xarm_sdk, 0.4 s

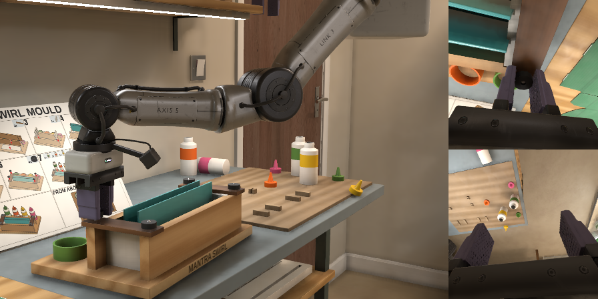R 250 -500 516, 0 0 -100, -49 -87 0, 94. L 562 514 124, 1 0 -100, 39 92 1, 23. Base. Camera 307 1485 388, 4 -99 -16, -100 -4 0
right.set_servo_cartesian([249.8, -500.2, 516.1, 179.9, 0.0, -29.3])
right.set_gripper_position(850)
left.set_servo_cartesian([561.7, 513.5, 124.2, 179.7, 0.8, 157.0])
left.set_gripper_position(207)
base.move(0.0, 0.0, 0.0)

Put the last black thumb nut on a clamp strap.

right.set_servo_cartesian([249.7, -500.2, 516.2, 179.9, 0.0, -29.3])
left.set_servo_cartesian([561.5, 513.4, 121.2, 179.7, 0.7, 154.3])
left.set_gripper_position(131)
base.move(-0.1, -0.2, 0.0)
